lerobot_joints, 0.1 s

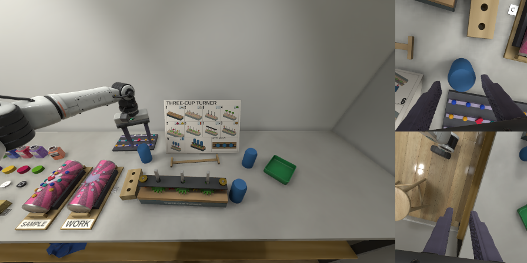R joints 133 84 -95 128 -61 116 -55, 269 -350 329, 0 0 -100, 96 28 0, 30. L joints 93 42 -102 60 -83 83 -132, 583 369 127, 0 0 -100, -52 86 0, 72. Torso joints 389. Base. Head 10 38. Camera 155 14 571, 78 13 -61, 17 -99 0
{"right_j1.pos": 132.7, "right_j2.pos": 83.7, "right_j3.pos": -94.6, "right_j4.pos": 128.5, "right_j5.pos": -60.7, "right_j6.pos": 115.9, "right_j7.pos": -54.8, "right_grip.pos": 24, "left_j1.pos": 93.2, "left_j2.pos": 42.2, "left_j3.pos": -102.2, "left_j4.pos": 59.6, "left_j5.pos": -83.0, "left_j6.pos": 82.6, "left_j7.pos": -132.1, "left_grip.pos": 56, "t1.pos": 388.7, "forward.pos": 0.0, "left.pos": 0.0, "turn_left.pos": 0.0, "pan.pos": 9.6, "tilt.pos": 37.9}

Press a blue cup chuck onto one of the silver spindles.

{"right_j1.pos": 132.7, "right_j2.pos": 83.6, "right_j3.pos": -94.6, "right_j4.pos": 128.4, "right_j5.pos": -60.7, "right_j6.pos": 115.9, "right_j7.pos": -54.8, "right_grip.pos": 24, "left_j1.pos": 90.6, "left_j2.pos": 41.8, "left_j3.pos": -102.3, "left_j4.pos": 58.9, "left_j5.pos": -83.5, "left_j6.pos": 80.2, "left_j7.pos": -132.3, "left_grip.pos": 56, "t1.pos": 388.7, "forward.pos": 0.0, "left.pos": 0.0, "turn_left.pos": 0.0, "pan.pos": 9.4, "tilt.pos": 38.0}
